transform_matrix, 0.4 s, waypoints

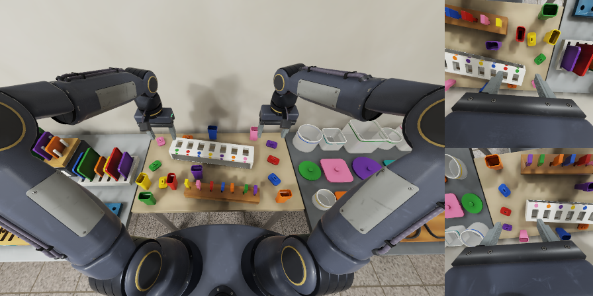R 456 -186 261, 0 0 -100, 2 100 0, 76. L 458 212 252, 0 0 -100, 3 100 0, 68. Base. Camera 45 -1 748, 58 -1 -81, -1 -100 0
right matrix: -1.000 0.025 0.005 0.456 0.025 1.000 0.000 -0.186 -0.005 0.001 -1.000 0.261; gripper: 0.076
left matrix: -1.000 0.026 -0.002 0.458 0.026 1.000 0.001 0.212 0.002 0.000 -1.000 0.252; gripper: 0.068
base: 0.000 0.000 0.000

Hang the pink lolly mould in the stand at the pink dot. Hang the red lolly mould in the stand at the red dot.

right matrix: -0.994 0.095 0.050 0.593 0.095 0.995 -0.002 -0.182 -0.050 0.002 -0.999 0.171; gripper: 0.062
left matrix: -0.998 0.070 -0.002 0.374 0.070 0.998 0.001 0.212 0.002 0.001 -1.000 0.120; gripper: 0.042
